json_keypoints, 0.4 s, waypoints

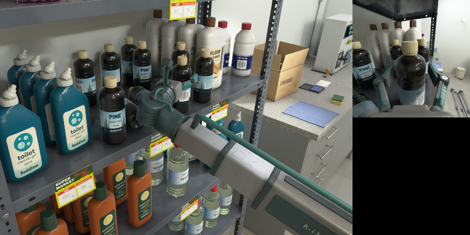R 748 -83 1396, 33 -94 11, -94 -34 0, 78. Base. Camera 107 663 1756, 59 -66 -46, -74 -68 3
{"arm": {"points": [707.8, 29.4, 1382.8, 794.2, -66.4, 1395.7, 701.8, -99.4, 1395.7]}, "base": [0.0, 0.0, 0.000]}

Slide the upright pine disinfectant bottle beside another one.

{"arm": {"points": [675.2, 68.5, 1402.8, 771.9, -17.8, 1405.6, 683.7, -60.8, 1405.8]}}
